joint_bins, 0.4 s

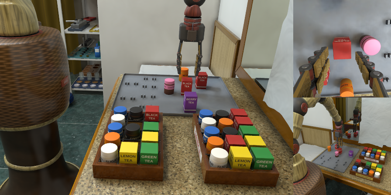R joints -8 35 31 72 1 42 95, 687 100 111, 0 1 -100, -100 -4 0, 55. Torso joints 266. Base. Camera 658 -889 459, -12 89 -44, 99 15 2

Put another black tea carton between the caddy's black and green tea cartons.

128 131 129 127 128 126 128 105 128 128 128 128
